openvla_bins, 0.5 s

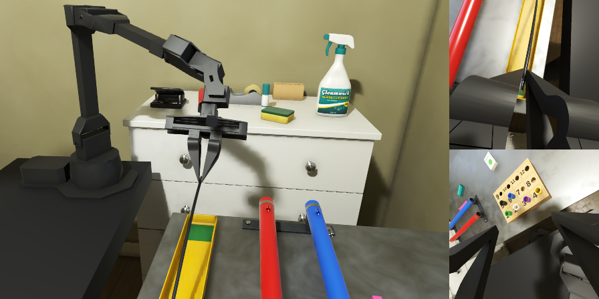R -180 167 -91, 49 73 48, -34 67 -66, 66. L -42 46 593, -10 96 -26, -99 -9 7, 4. Camera 397, 3 -92 -39

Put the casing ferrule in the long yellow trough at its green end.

128 128 128 128 128 128 255 126 185 151 129 127 131 0
